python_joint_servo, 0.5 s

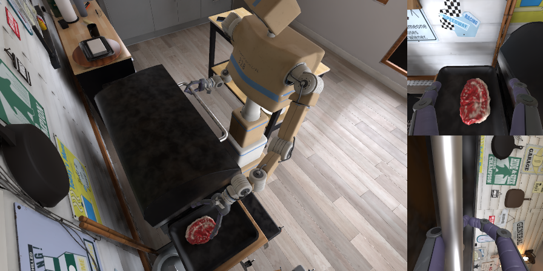R joints -38 13 -17 107 26 31 9, 327 -284 1109, 99 -2 17, -17 0 99, 0, tips 0 -17 145, 0 -4 138. L joints 33 21 10 62 -30 -44 109, 635 449 1084, 76 3 -64, 3 -100 0, 126, tips 0 75 146, 0 -74 147. Torso joints 726. Camera 764 653 2056, -30 -49 -82, -86 51 1
right.servo_j([-0.665, 0.224, -0.304, 1.873, 0.454, 0.543, 0.153])
right.gripper.move(0.000)
right.move_thumb(0.000, -0.017, 0.145)
right.move_index(0.000, -0.004, 0.138)
left.servo_j([0.584, 0.368, 0.175, 1.088, -0.532, -0.767, 1.909])
left.gripper.move(0.126)
left.move_thumb(0.000, 0.075, 0.146)
left.move_index(0.000, -0.074, 0.147)
torso.move(0.726)

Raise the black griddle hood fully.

right.servo_j([-0.557, 0.270, -0.287, 2.167, 0.421, 0.308, 0.070])
right.gripper.move(0.002)
right.move_thumb(0.000, -0.020, 0.146)
right.move_index(0.000, 0.007, 0.147)
left.servo_j([0.599, 0.368, 0.165, 1.056, -0.520, -0.755, 1.898])
